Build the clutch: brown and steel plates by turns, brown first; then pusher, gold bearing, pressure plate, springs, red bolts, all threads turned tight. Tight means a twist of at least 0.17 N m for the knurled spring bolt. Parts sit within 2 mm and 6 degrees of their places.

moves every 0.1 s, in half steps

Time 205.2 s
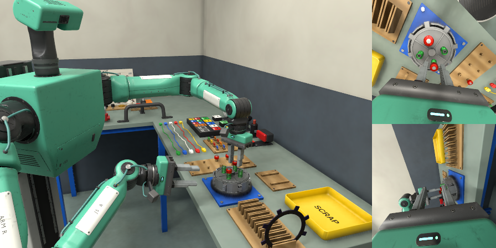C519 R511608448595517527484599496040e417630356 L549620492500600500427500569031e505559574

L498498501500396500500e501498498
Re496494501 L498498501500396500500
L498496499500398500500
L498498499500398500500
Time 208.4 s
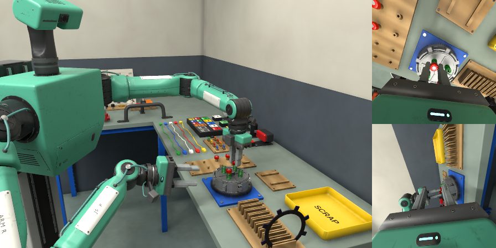C519 R511608448595517527484599496040e417629356 L549620492500600500545500411021e505560574

L498498499499604498500e503496495
Re500498500 L498498499500602500500
L499498498500602500500
L499498498499602498500
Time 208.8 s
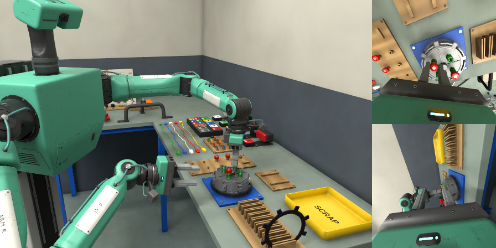C519 R511608448595517527484599496040e417629356 L549620492500600500478500402021e505559574

L499498498499604498500
L499498498500604500500
L498498499500604500500e501496498
L498498499498604499500
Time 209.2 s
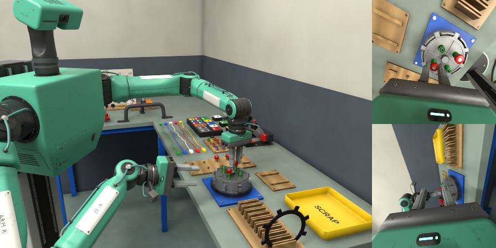C519 R511608448595517527484599496040e417629356 L549620492500600500415500447021e505559574

L498498499498602501500
L498498499500602500500
L497498497499604498500e503496495
Re496496501 L497498497499604498500
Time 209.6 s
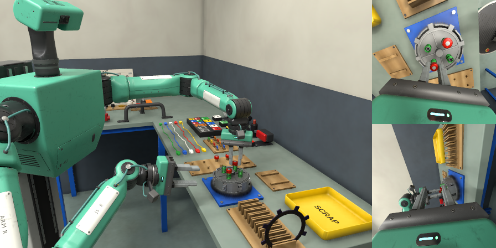C519 R511608448595517527484599496040e417630356 L550620492500600500403500523021e505559574

L497498497500604500500
L497498497500602500500
L497498497500602500500
L498498499498604501500
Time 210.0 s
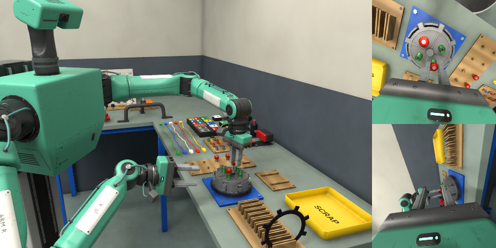C519 R511608448595517527484599496040e417629356 L550620492500600500456500590021e505559574

L498498499498604501500
L496498499499604498500e500498500
L496498499499602498500
L496498499500598500500
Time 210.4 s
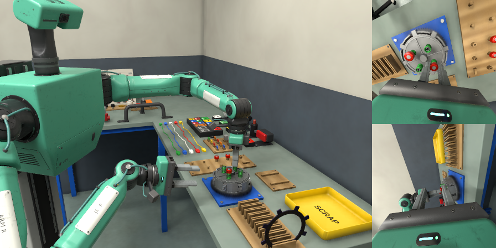C519 R511608448595517527484599496040e417629356 L550620492501600500532500595021e505559574

L496498499500582500500
L496498499500558500500e503494495
L496498499500532500500
hold
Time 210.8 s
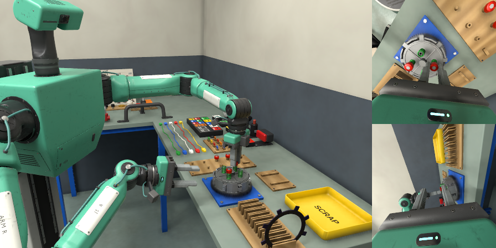C519 R511608448595517527484599496040e417630356 L550620492500600500565500576021e505558574

hold
hold
L496496499500476500510
L496496499500452500500
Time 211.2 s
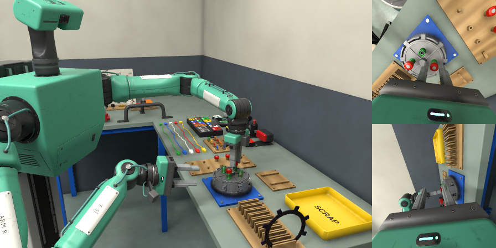C519 R511608448595517527484599496040e417630356 L549620492500600500555500584031e505558574

L498498501500426500500
L500498500500406500500
L500498500500398500500e501498498
Re498494499 L498498501500398500500
